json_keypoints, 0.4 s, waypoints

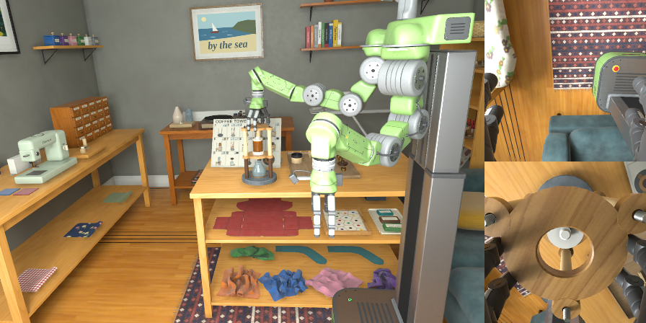R 586 -399 294, 1 0 -100, -46 -89 0, 112, tips 18 -65 148, 18 63 147, -18 57 148, -18 -57 148. L 325 475 218, 1 0 -100, 0 -100 0, 126, tips 18 74 147, 18 -74 147, -18 -74 147, -18 74 147. Base. Camera 394 1386 685, 15 -94 -31, -99 -14 -5
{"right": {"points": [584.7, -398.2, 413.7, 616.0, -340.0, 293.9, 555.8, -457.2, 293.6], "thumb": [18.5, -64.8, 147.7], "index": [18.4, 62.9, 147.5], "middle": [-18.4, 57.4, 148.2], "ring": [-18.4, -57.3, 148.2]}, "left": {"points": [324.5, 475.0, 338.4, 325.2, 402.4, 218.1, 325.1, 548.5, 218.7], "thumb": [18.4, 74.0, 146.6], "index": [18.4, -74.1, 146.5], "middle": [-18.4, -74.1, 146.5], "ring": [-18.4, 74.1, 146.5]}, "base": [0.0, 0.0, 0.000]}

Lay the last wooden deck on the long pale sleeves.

{"right": {"points": [586.8, -398.5, 411.8, 617.0, -338.5, 291.4, 555.3, -459.5, 292.2], "thumb": [18.6, -67.4, 147.8], "index": [18.4, 65.5, 147.7], "middle": [-18.4, 60.3, 148.5], "ring": [-18.4, -60.2, 148.5]}, "left": {"points": [324.6, 474.9, 338.4, 325.3, 402.3, 218.1, 325.2, 548.4, 218.7]}}
